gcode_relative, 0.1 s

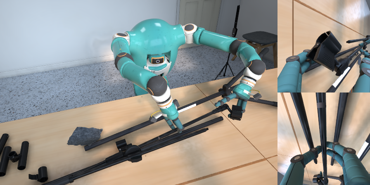R 732 -125 115, 9 35 -93, -97 -16 -16, 6, tips 0 -12 145, 12 11 146, -12 13 146. L 709 142 102, 29 -58 -76, -4 -80 60, 106, tips 0 101 129, 12 -23 147, -12 -21 147. Camera 1230 -389 697, -80 18 -58, 25 97 -6

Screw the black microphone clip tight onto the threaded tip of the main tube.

T1 G91 G1 X0.0 Y0.0 Z0.0 A0.0 B0.0 C0.0 S0.0
T2 G91 G1 X0.0 Y0.0 Z0.0 A0.0 B0.0 C0.0 S105.2
T2 M100 (index) 0.0 1.9 -0.5
